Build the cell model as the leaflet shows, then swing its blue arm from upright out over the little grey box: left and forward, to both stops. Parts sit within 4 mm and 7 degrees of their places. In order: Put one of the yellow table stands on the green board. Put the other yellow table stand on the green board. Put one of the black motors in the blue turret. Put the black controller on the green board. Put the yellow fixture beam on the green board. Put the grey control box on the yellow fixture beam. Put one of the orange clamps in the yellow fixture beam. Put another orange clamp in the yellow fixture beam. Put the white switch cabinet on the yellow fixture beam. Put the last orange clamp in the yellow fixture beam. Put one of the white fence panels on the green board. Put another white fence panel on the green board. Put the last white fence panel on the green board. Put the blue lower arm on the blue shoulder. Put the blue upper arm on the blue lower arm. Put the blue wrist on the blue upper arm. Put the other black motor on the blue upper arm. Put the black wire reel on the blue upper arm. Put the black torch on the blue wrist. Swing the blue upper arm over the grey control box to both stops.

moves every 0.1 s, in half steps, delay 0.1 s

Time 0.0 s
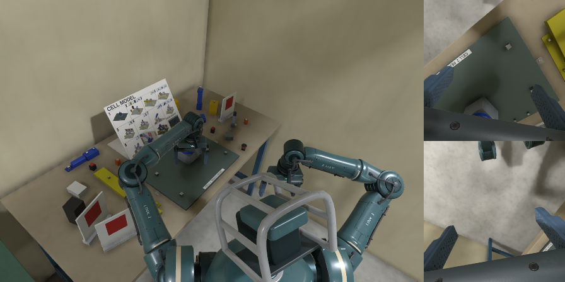C541 R577692398500600501400500492110e650652381 L497706444500600499400500492110e454662383

hold
B502500499
B506498498
B513497495
B520495493
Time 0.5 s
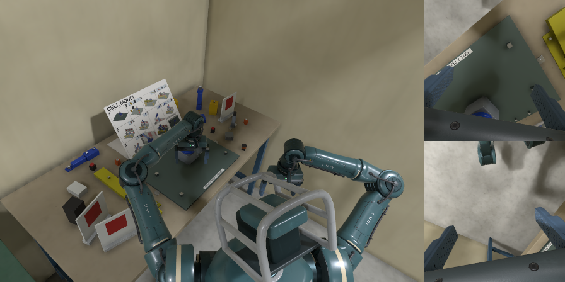C541 R578692399500600501400500492110e650652382 L497706445500600500400500492110e454662384

B527494490
B533492488
B539490486
B545488484
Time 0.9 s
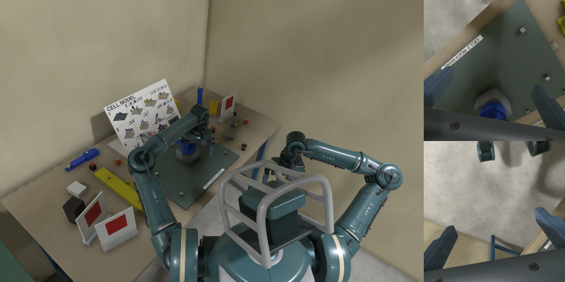C541 R582692410500600501400500495110e654652390 L503706459500600500400500495110e458662397

B550487482
B555486480
B559485478
B562484477
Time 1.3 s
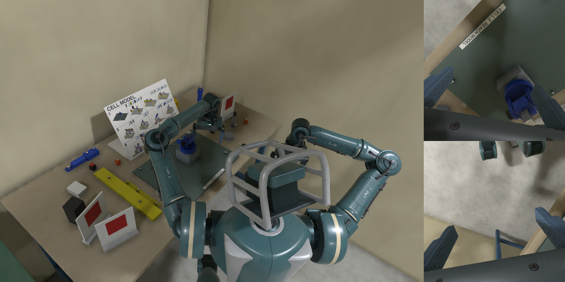C541 R592692430500600501400500501110e661652405 L515706484500600499400500501110e466662423

B565483476
B568482475
B571482474
B572481474
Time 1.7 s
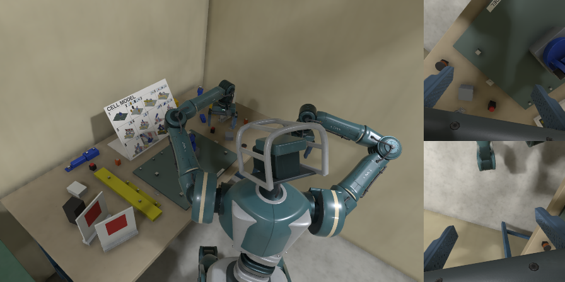C541 R605692455500600501400500508110e673652425 L533706514500600499400500508110e479662456

B573481473
B573481473
B572481473
B571481474
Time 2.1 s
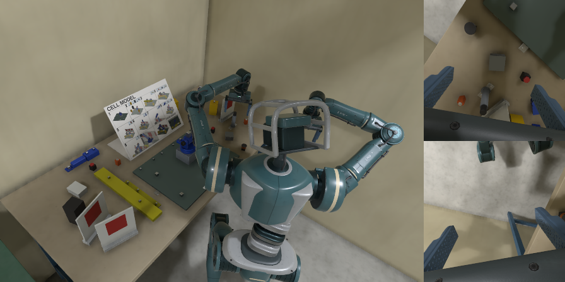C541 R622692482500600501401500516110e687652446 L555706546500600499401500516110e496662493

B570482475
B567483476
B564483476
B561484477
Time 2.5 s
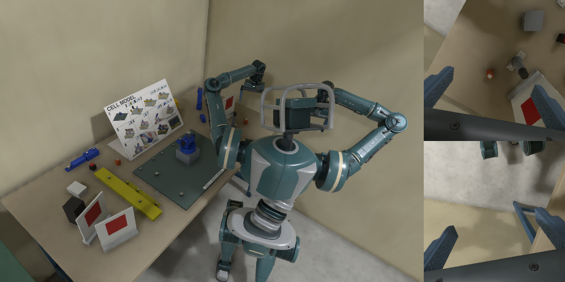C541 R640693506500600501403500523110e702652465 L577707575500600499403500523110e515662526

B557485479
B552487481
B547488483
B542489485
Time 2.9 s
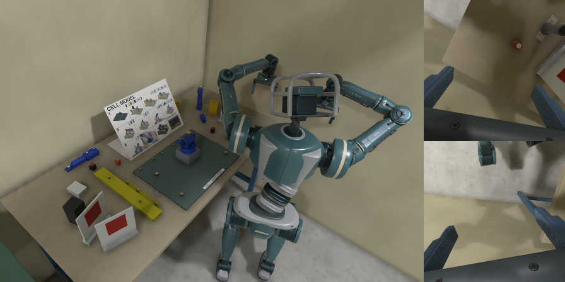C541 R656692524500600501404500529110e716652480 L598706596500600499404500529110e533662552

B537491487
B531493489
B524494491
B517496493
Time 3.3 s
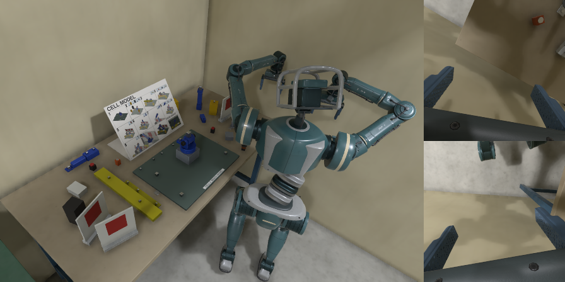C541 R666693535500600501405500532110e725652489 L611707609500600499405500532110e546662569

B510497496
hold
hold
L496498498500500500468
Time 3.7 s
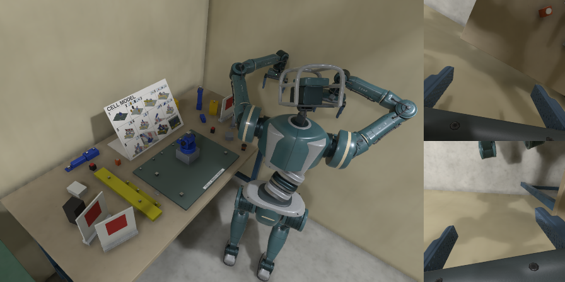C541 R669692537500600501406500533110e728652492 L614706612500600499406500533110e550662574

L478500495500494500500
L456502491502488500500
L426500482502478498500
L404500478504470498500
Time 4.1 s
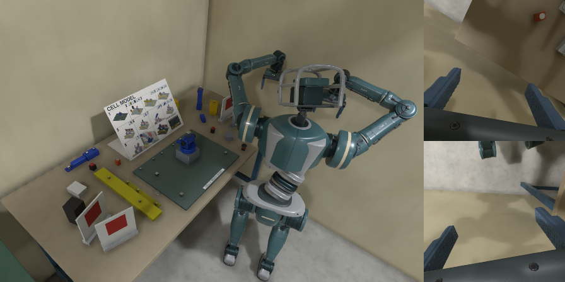C541 R669692537500600501406500533110e728652492 L608707610500600500404500528087e545662573

L393500475504464500500
L391500473504458500500
L391500473504454500500e405514452
L391502475504450500500e411516446
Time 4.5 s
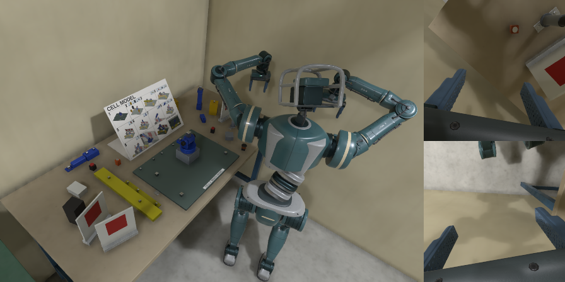C541 R669692537500600501406500533110e728652492 L588706606500600503400500504078e524665566

L391502475506448502500
L388502477506446502500
L386502481506442502500
L386504483506440502500
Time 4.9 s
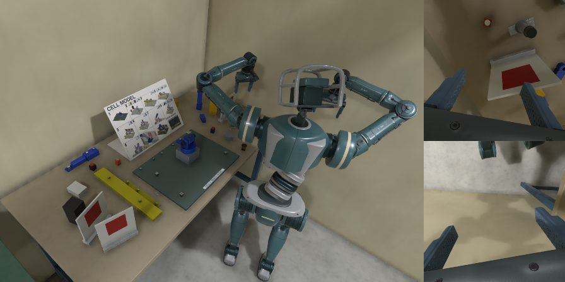C541 R669692537500600501406500533110e728652492 L562707600497600508407501462078e506670555

L386506487504440504500
L386506491504440506500
L386508497504438506500
L390510501504440506500
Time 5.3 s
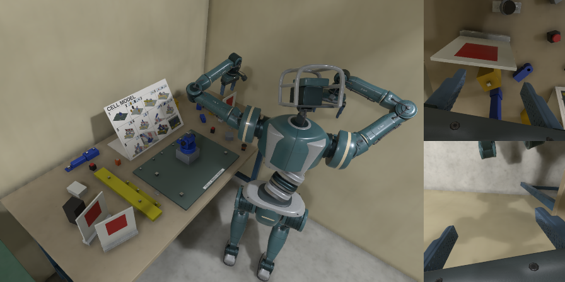C541 R669692537500600501406500533110e728652492 L538708598491599509432500426078e495680544

L408510502502450506500
L430510504502462506500
Re500500502 L442508507502468506500e490506484
L440508507502468504500e494502484
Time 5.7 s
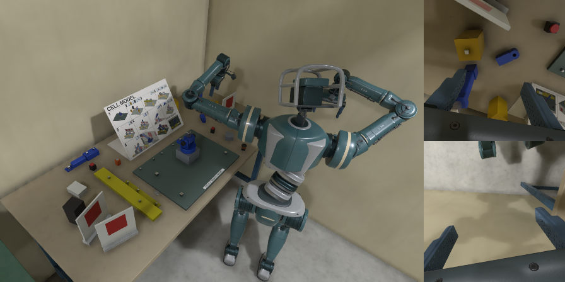C541 R669692537500600501406500533110e728652492 L520710598485599507461500408078e490686537

Re500498500 L432510508502464504500e492502484
L424514510500458506500e496504490
L412514514500452506500e498504494
L400518516500450506500
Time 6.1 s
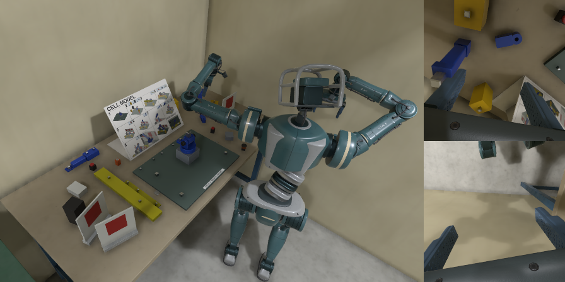C541 R669693537500600501406500533110e728652492 L505712600480598502488500401078e489687534

L392520519500448508500
L389524521500448508500
L389522521500452508500
L390522519500456506500e513480526
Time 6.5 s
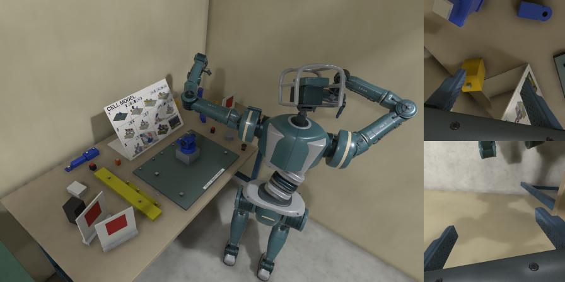C541 R669692537500600501406500533110e728652492 L486716603477597494521499402078e489686535

L396526520498460506500e521484537
L408534520498466504500e527486545
L428538518500474504500e525492543
L454538511500484504500e519496530
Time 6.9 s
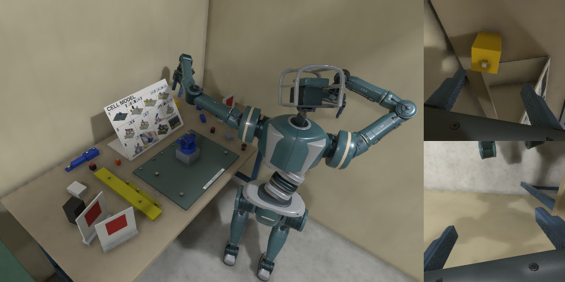C541 R669692537500600501406500533110e728652492 L462723607477596485551499414078e493682542

L478530507500492502500e512502516
L492514506
hold
hold
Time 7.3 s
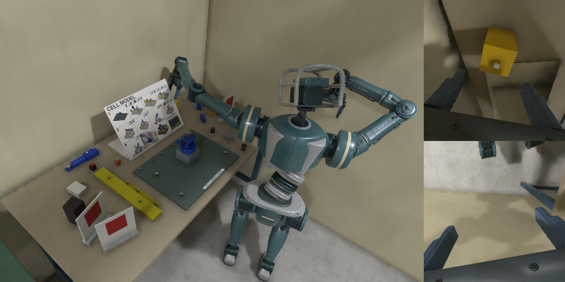C541 R669692537500600501406500533110e728652492 L457728608476596483556500417078e496682546

hold
hold
hold
L502502502
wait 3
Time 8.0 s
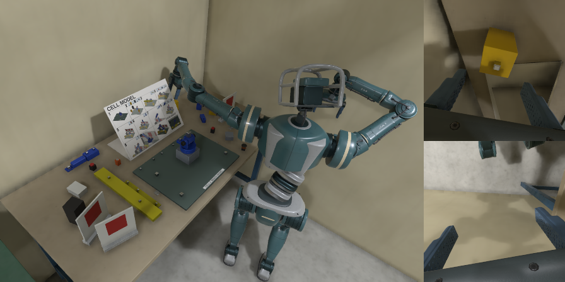C541 R669692537500600501406500533110e728652492 L457728608476596484556500417078e496682547

L498526498500500502500
L496556496498500502500
L496576494
L498576498
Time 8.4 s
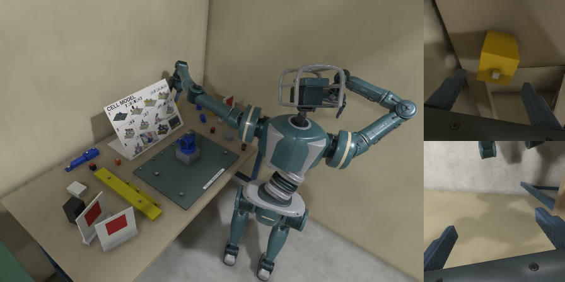C541 R669692537500600501406500533110e728652492 L457736608475595483556500417078e495684546

L500562500
L500542500
L502520500
hold
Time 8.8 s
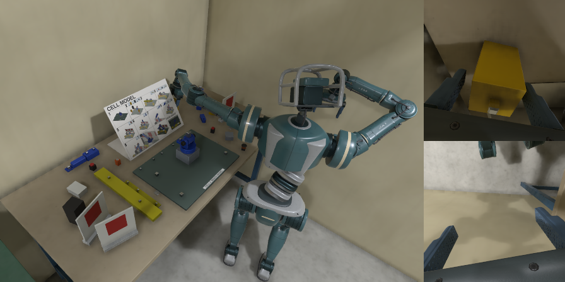C541 R669692537500600501406500533110e728652492 L457747607475595483556500417078e495687546

hold
hold
L500500500500500500469
hold
hold
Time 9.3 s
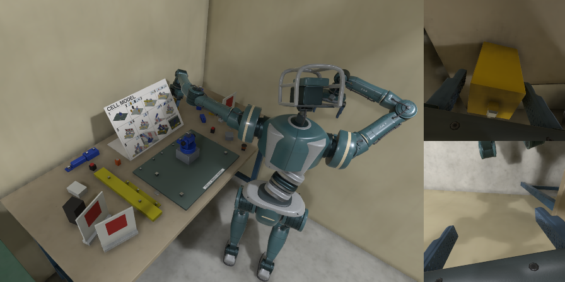C541 R669692537500600501406500533110e728652492 L457747607475595483556500417072e495687546

hold
hold
hold
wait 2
L500488500
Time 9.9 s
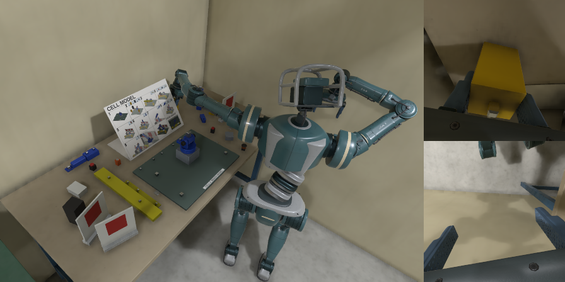C541 R669692537500600501406500533110e728652492 L457747607475595483556500417052e495687546

L500468500500502500500
L504438500500506500500
L512412500500510500500
L526400499500514502500
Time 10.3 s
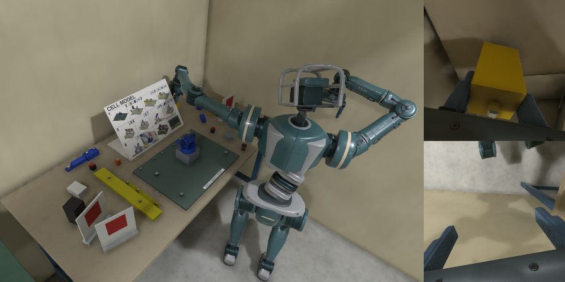C541 R669692537500600501406500533110e728652492 L457739607475595484554500416052e495686545

L540400495500518502500
L556410493500520500500
L572420492500522500500
L578436492498520500500
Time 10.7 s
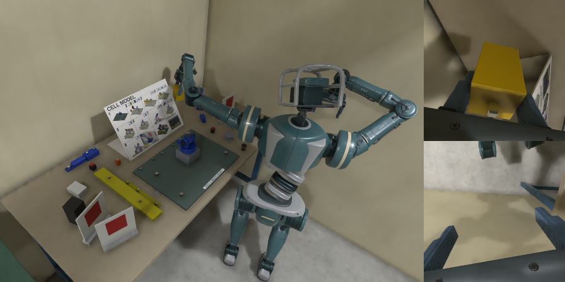C541 R669692537500600501406500533110e728652492 L467719607473595488542500409052e492684541

L576454492498518500500e498488490
L572468494498518500500e500476494
L580472492500520498500e500466492
L594474490500524498500e500466488
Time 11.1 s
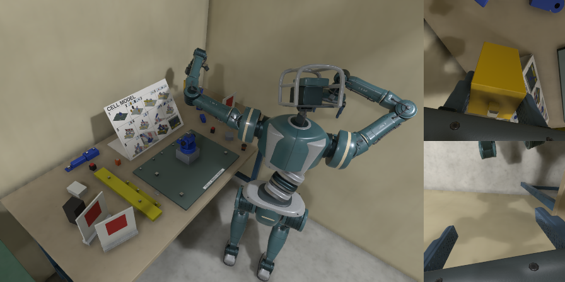C541 R669692537500600501406500533110e728652492 L483709605471595491529500404052e492682539

L604474488500528498500e504466496
L608478487498528500500e510468504
L608478489498528500500
L608478489498530498500
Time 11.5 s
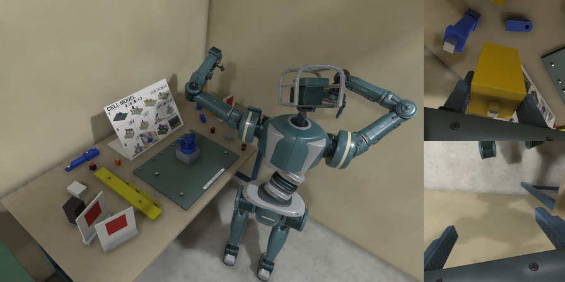C541 R669693537500600501406500533110e728652492 L504704603469595497510500400052e492675538

L610478489498530498500e520474520
L610478489500530498500e525472527
L612478489500530498500
L612478489500530498500
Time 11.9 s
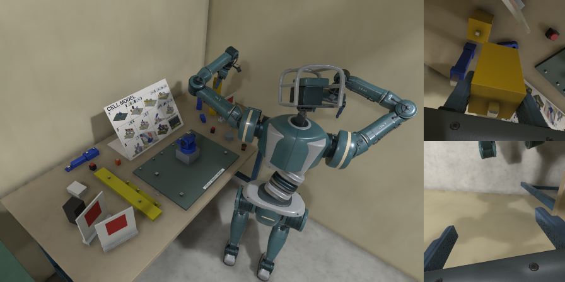C541 R669692537500600501406500533110e728652492 L527699601470595504488500401052e497669542

L612478489498530500500
L610478489498528500500
L612478489498526498500e555446525
L612478489500526498500e561446523
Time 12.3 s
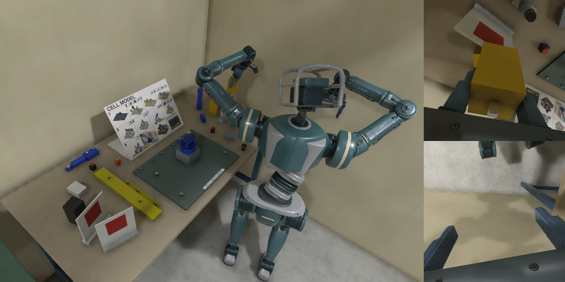C541 R669692537500600501406500533110e728652492 L550694598471595509468499405052e506659548

L612478489500524498500e568444522
L612478489498522498500e574448520
L612482489498520498500e578454520
L612488489500520498500e580464522
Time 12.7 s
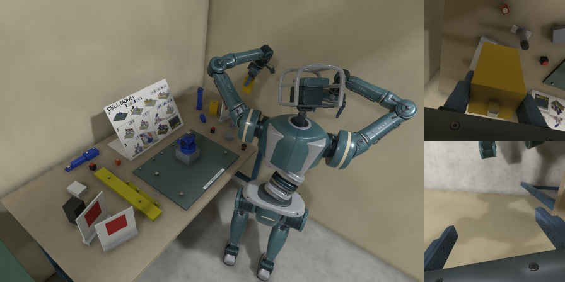C541 R669693537500600501406500533110e728652492 L573689596473595514452499412052e519647552

L596500490500516498500e570476522
L572518492500512498500e550490519
L542524495e530500513
L518514498
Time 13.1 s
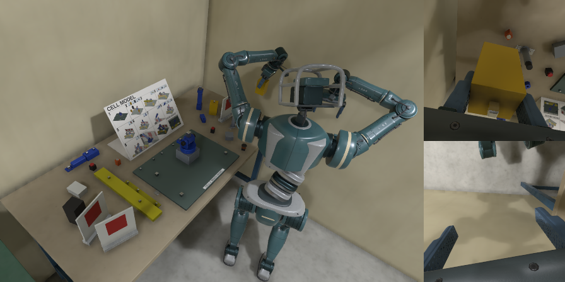C541 R669692537500600501406500533110e728652492 L591691594475595517443500418052e533642556

hold
hold
hold
B500500502
L500500500 B499499510
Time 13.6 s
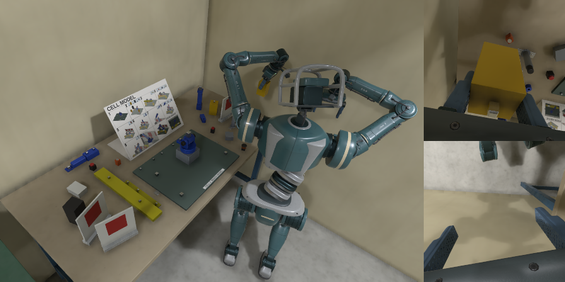C541 R669692537500600501406500533110e728652492 L592692594476596517443500418052e535642557

B497499522
B496499535
B494499546
B493498556
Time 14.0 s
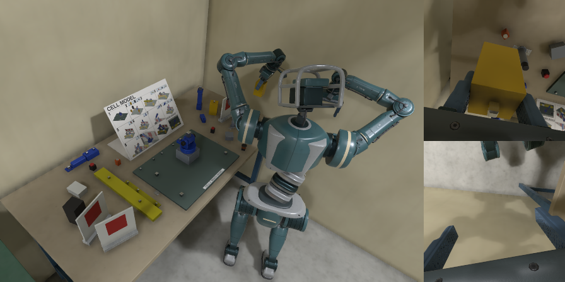C541 R665692539500600501404500528110e727652498 L585692592475596515448500414052e530642552

B491497564
B491497570
B490497575
B490497579
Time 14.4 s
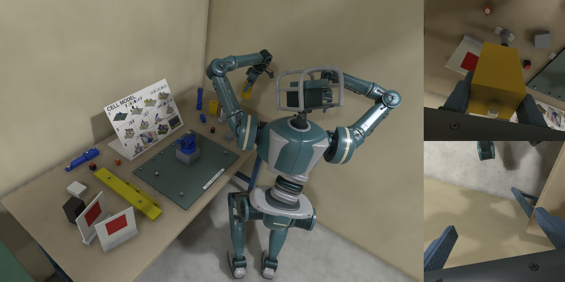C541 R652692544500600501400500510110e720652515 L564692582473596510464500407052e517642532

B489497581
B489497580
B490497578
B491497573
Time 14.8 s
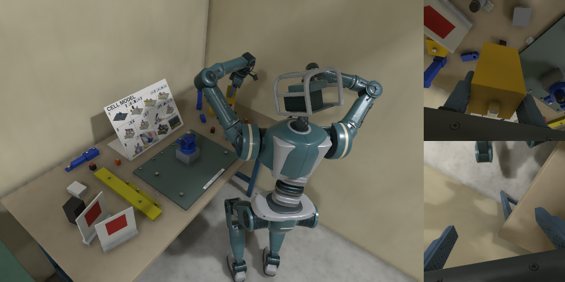C541 R634692548500600501401500486110e707652535 L539692563471596504487500401052e506642505

B491497567
B492498559
B493498550
B495499540
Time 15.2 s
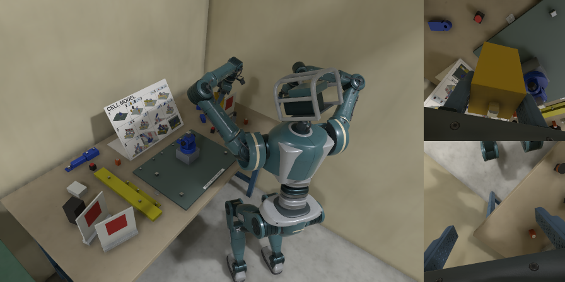C541 R618692547500600501406500467110e693652549 L523692544471596498507500400052e501642479

B497499529
B498500517
B499500508
B500501509
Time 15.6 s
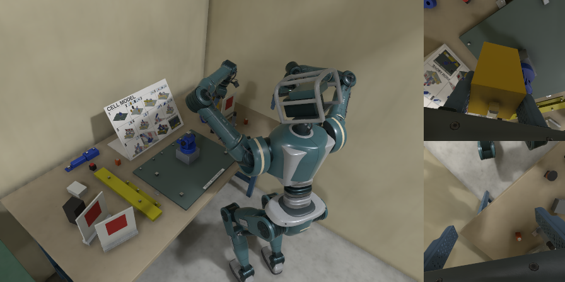C541 R611692546500600501409500459110e685652555 L516692534471596495516500401052e501642468

B500501519
L498500500 B499502532
B498504544
B498505554
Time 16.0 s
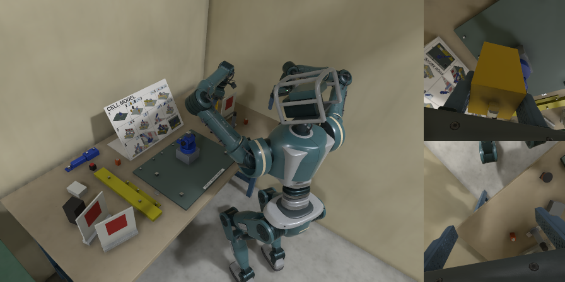C541 R606693545499600501411500454110e680652558 L512692528471596493521500402052e500642461

B498505562
B498505570
B498506575
B498506579
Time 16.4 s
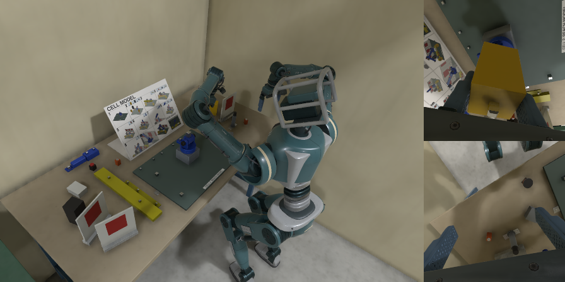C541 R590692541499600500421500439110e660652566 L500692508473596489538500408052e500642440

B498507580
B498507581
B498506579
B498506575
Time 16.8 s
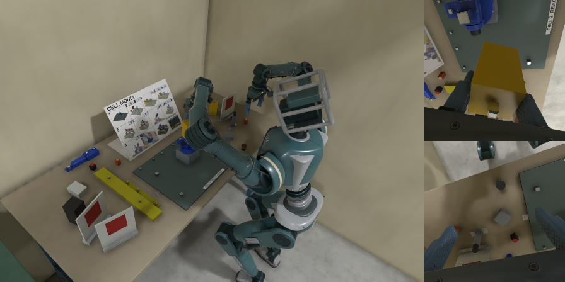C541 R571692533499600500435500424110e631652572 L490692482476596483556500417052e505642412

B498505568
B498505561
B499504552
B499504542
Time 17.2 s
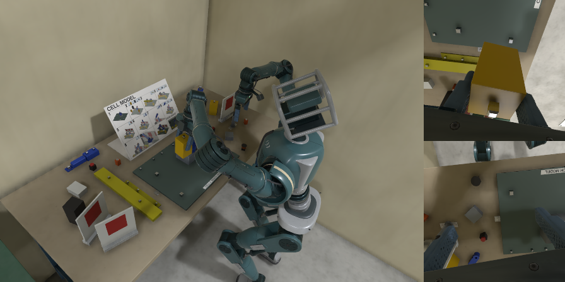C541 R553692519499600500454500411110e606652572 L486692450480596478574500433052e515642389

B499502531
B499501519
B500501508
hold
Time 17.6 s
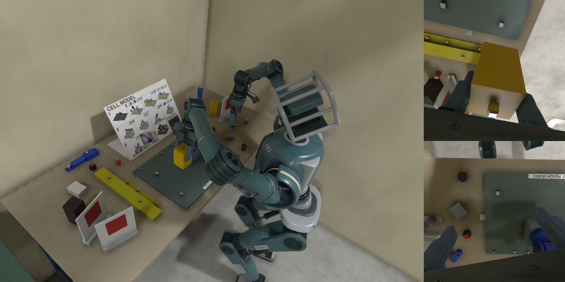C541 R547692512499600500463500407110e594652570 L487692437483596477580500440052e522642379

hold
hold
L500502500
L500522500
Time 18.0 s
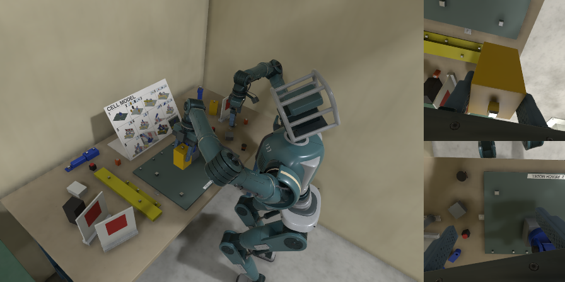C541 R546692512499600500463500407110e593652569 L487692437483596476580500440052e522642379

L500548498
L502578498
L502600498
L502610498e476532499
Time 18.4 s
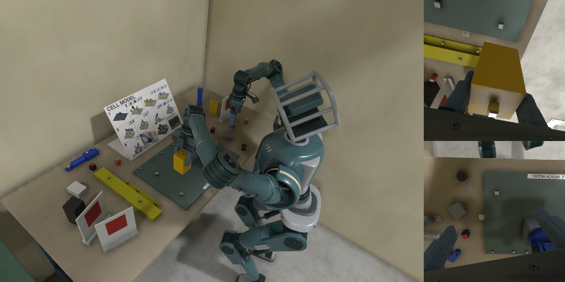C541 R546692512499600500464500407110e593652569 L487701436482596476580500440052e519645378

L500612498e476530503
L502606498e476532507
L502596498e472544505
L500574498e474548499
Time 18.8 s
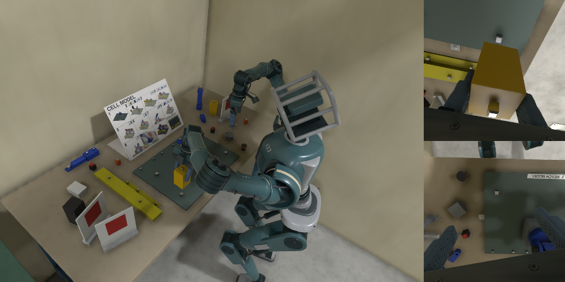C541 R546692512499600500464500407110e593652569 L487725436483595476580500441052e514652378

L500550500e480536500
L500524500
hold
hold
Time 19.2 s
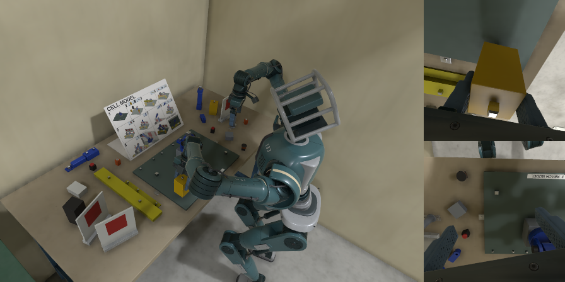C541 R546692511499600500464500407110e593652569 L487736436483596476580500440052e510659378

L500498500
hold
hold
hold
L502498500
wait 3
L500500500500498500500
L498504500
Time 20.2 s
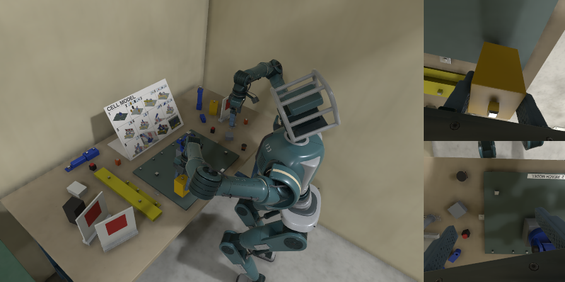C541 R546692512499600500464500407110e593652569 L487736435482595476580500440052e510659378

L498508500500498498500
L498508502
L498508502
L500508500
